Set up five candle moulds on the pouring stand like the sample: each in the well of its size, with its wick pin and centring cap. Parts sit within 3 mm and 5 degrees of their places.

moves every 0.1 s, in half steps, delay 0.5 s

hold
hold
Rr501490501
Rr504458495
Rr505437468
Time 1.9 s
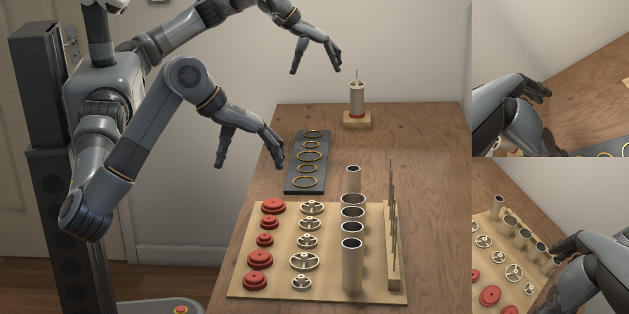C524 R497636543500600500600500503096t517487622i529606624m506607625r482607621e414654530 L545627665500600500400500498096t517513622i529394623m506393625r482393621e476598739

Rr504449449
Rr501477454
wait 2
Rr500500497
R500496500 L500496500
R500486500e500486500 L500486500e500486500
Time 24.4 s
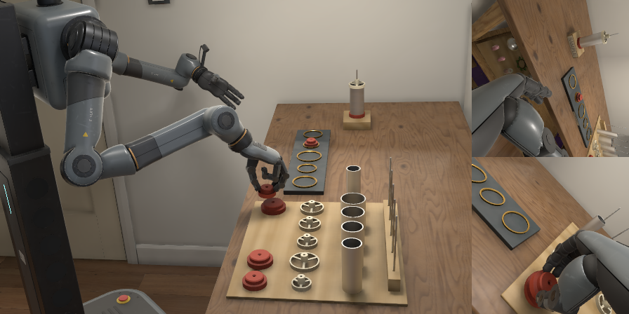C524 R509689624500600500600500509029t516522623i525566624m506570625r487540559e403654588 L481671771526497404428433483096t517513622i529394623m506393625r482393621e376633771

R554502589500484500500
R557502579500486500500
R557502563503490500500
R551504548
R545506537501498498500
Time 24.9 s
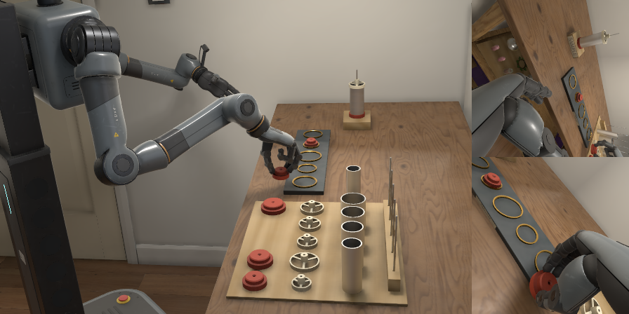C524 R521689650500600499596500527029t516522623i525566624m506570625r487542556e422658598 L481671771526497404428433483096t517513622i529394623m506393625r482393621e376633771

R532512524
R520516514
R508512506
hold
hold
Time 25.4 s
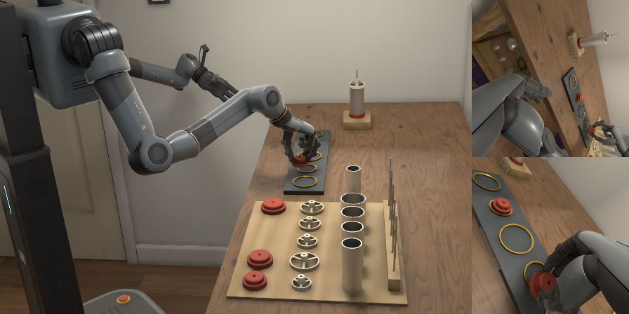C524 R535691666499600500594501534029t516522623i525566624m506570625r487542556e439657609 L481671771526497404428433483096t517513622i529394623m506393625r482393621e376633771

R500498500
hold
R500504500498500499500
R500510503495500493500
R500512503494500492500
R500512503
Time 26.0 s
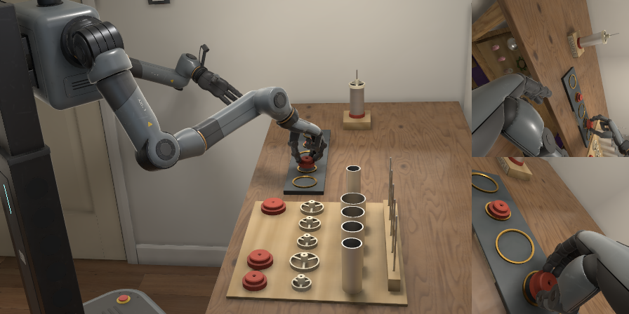C524 R538693668500600500594500534029t516522623i525566624m506570625r487542556e441657611 L481671771526497404428433483096t517513622i529394623m506393625r482393621e376633771

R500512500m500493497r500501500
R500510500
R498508499
R498506499
R500504500
hold
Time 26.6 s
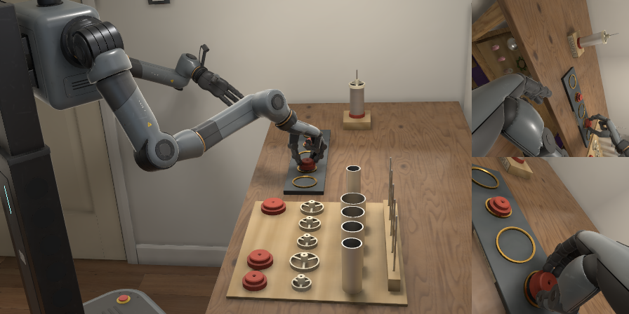C524 R538696669504600497594497534029t516522623i525566624m506570625r487542556e440657611 L481671771526497404428433483096t517513622i529394623m506393625r482393621e376633771

hold
R501502498t501505500i500498500m500497499
R500500500t501500500i500499500m500499500
Rt500499500i500501500m500501500
R501496498t500498500i500502500m500502500
R499480494500502500500t500498500i500503500m500503500
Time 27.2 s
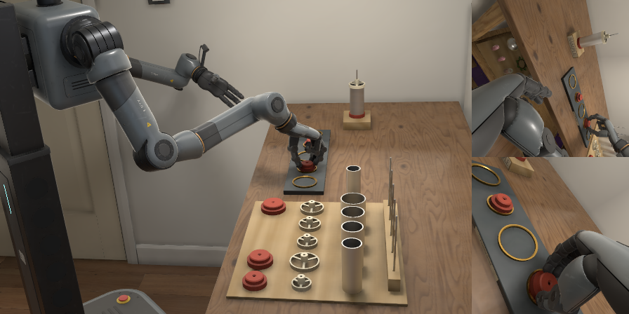C524 R538697669504600497594497534030t516521624i525565624m506570624r486543556e440657612 L481671771526497404428433483096t517513622i529394623m506393625r482393621e376633771

R496460486t500497500i500503500m500504500
R486456457500504500500t500492500i501511500m500508500r500499504
R478460430502506501500t500490500i501515500m500511500r500499505
R472472409502508501500t500493500r500499505
R468484398502510501500r500499505
R468494395502512501500r500499505
R468498395500512503500r500499504
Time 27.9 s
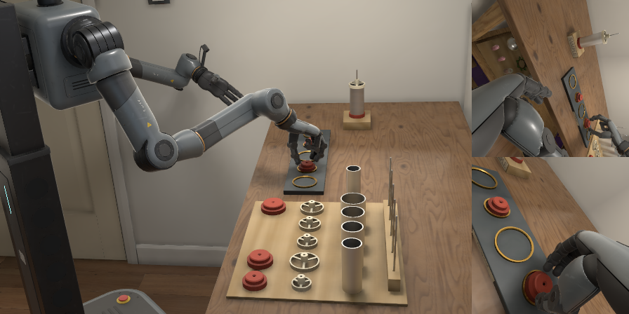C524 R538691666504600497594497533037t516518624i526569624m506574625r486543556e439657608 L481672771526497404428433483096t517513622i529394623m506393625r482393621e376633771

R468500395499512502500t501500500
R466502397500512500500
R466504397502514501500
R466504394500514503500
R468504395500514503500e448478462
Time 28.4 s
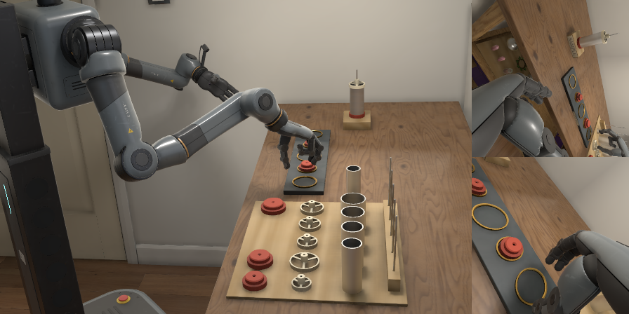C524 R529686640503600498597497524057t516510624i527583624m506583625r487541565e425656594 L481671771526497404428433483096t517513622i529394623m506393625r482393621e376633771

R468506395502514501500
R468504395502512501500
R466504397502512501500
R466504397500512500500
R468504395499512502500
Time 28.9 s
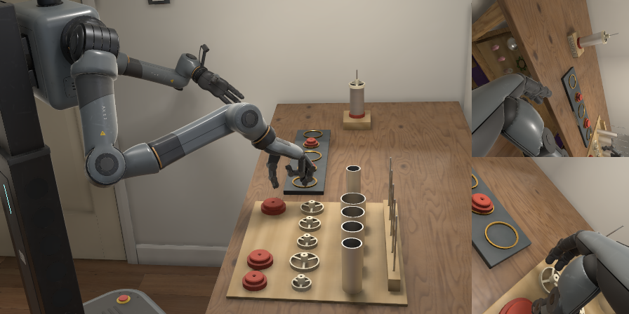C524 R520686611502600498599498512057t517510624i527583624m506583625r487540566e409652584 L481671771526497404428433483096t517513622i529394623m506393625r482393621e376633771

R468504395499512502500
R466504394502512501500
R466504394502510501500
R466502397500508500500
R468504401500506500500
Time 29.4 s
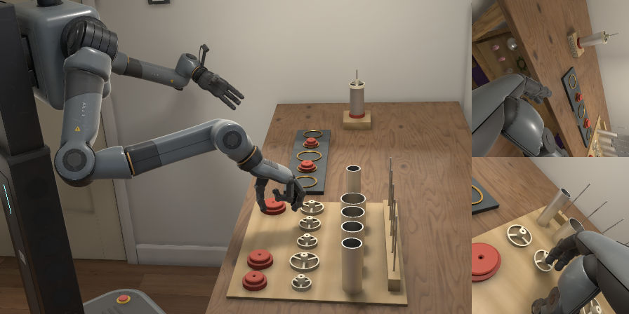C524 R511688583501600499600499501057t517510624i527583624m506583625r487540566e397645577 L481671771526497404428433483096t517513622i529394623m506393625r482393621e376633771

R472504409500504500500
R474502421
R478502435
R482502449
R488500461
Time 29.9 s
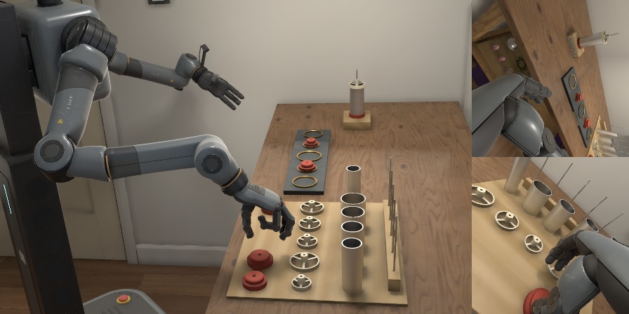C524 R502689554500600500600500492057t517510624i527583624m506583625r487540566e390638572 L481671771526497404428433483096t517513622i529394623m506393625r482393621e376633771

R494500479
hold
R500500500500502500500
hold
hold
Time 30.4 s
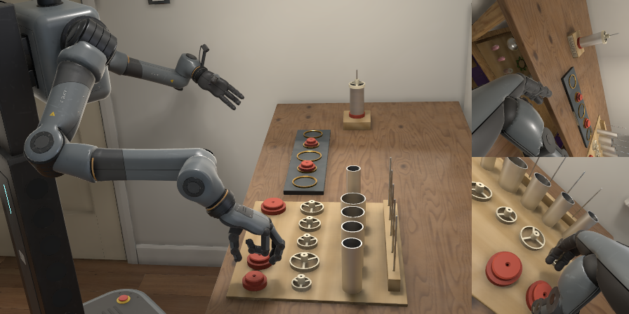C524 R497689536500600500600500491057t517510624i527583624m506583625r487540566e389633568 L481671771526497404428433483096t517513622i529394623m506393625r482393621e376633771

R500516500t500503500i500497500m500497500
R500532500t500505500i499495500m500495500
R500536500t500505500m500495500
R500532500t500505500i500495500m500495500
R500524500t500504500i500495500m500495500
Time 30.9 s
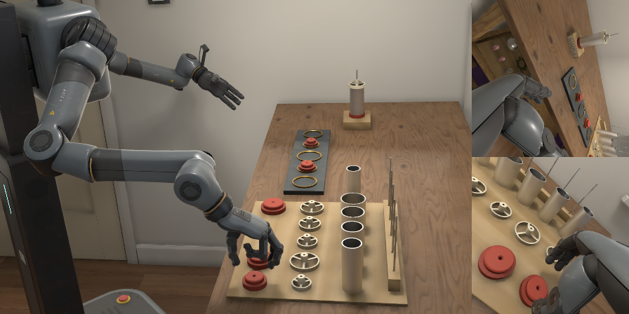C524 R496689534500600500599500490057t517510624i527583624m506583625r487540566e390633568 L481671771526497404428433483096t517513622i529394623m506393625r482393621e376633771

R500514500t500504500i500495500m500495500
Rt500504500i500495500m500495500
R500502500t500504500i500495500m500495500
Rt500504500i500496500m500500499
Rt500499500i500496500
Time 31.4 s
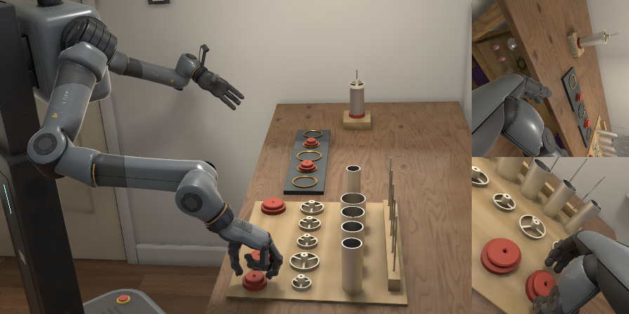C524 R496697534500600500599500490045t517515624i526577625m506577625r487540566e391636569 L481671771526497404428433483096t517513622i529394623m506393625r482393621e376633771

Rt500501500i500500501m500499500
Rt500505499i500498500m500497500
Rt500510499i500497499m500495500r500500497
Rt501512498i500495498m500494498
R500498500r500500497
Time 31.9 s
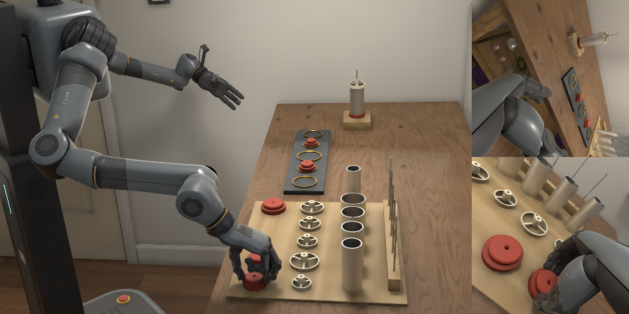C524 R496698534500600500599500490038t517517624i526571625m506574624r487540566e391636570 L481671771526497404428433483096t517513622i529394623m506393625r482393621e376633771

R502482504500498500500t501511498i500495499m500492498r500500497
R503460513
R509446536500498500500r500500497
R517444561500496500500
R523454582500494500500r500501497
R527470595500494500500
R529482602500494500500
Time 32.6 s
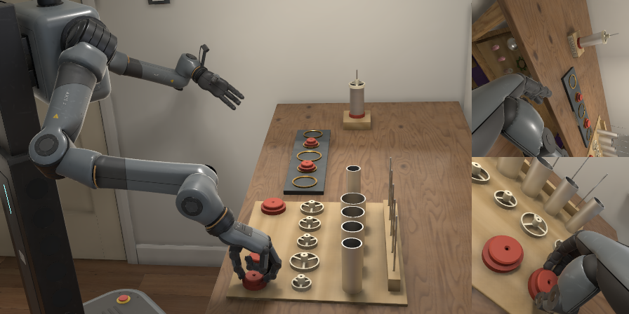C524 R497696535500600500600500490036t517520623i526570624m506573625r487541562e390635569 L481671771526497404428433483096t517513622i529394623m506393625r482393621e376633771

R529490602500494500500r500501498
R528494604502492501500
R530498605502492501500
R530500605500492500500
R530502605500492500500
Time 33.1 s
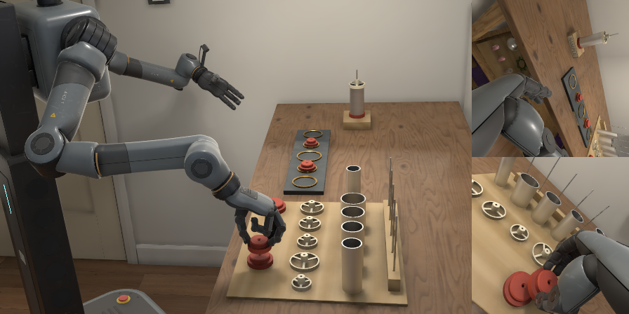C524 R502684555500600500600500495036t517519623i526570624m506573625r487541558e390637571 L481671771526497404428433483096t517513622i529394623m506393625r482393621e376633771

R530502605500492500500
R530500605500490500500
R530500605501490498500
R530502605501490498500
R528502604500490500500
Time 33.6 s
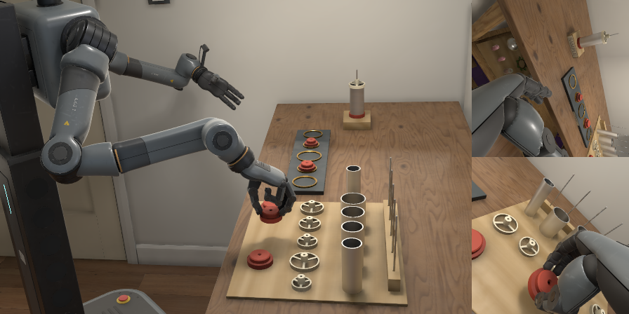C524 R510683584500600500600500501035t517519623i526570624m506573625r486542556e398644576 L481671771526497404428433483096t517513622i529394623m506393625r482393621e376633771

R528500604500492500500
R528502604502492501500
R527502605502490501500
R528500604501490498500
R528500604501492498500
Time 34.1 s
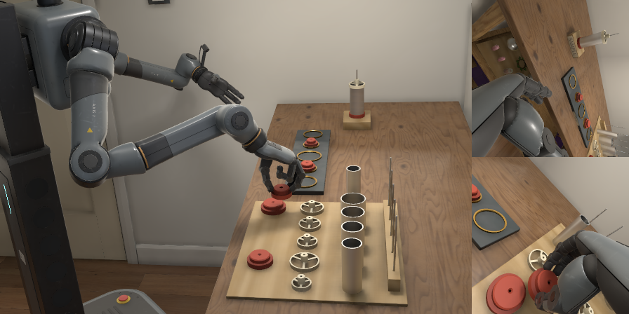C524 R518684612500600500599500510035t517519623i526570624m506573625r486542556e411651583 L481671771526497404428433483096t517513622i529394623m506393625r482393621e376633771

R527500605500492500500
R528500607500490500500
R530500605501490498500
R528500604501492498500
R528500604500492500500
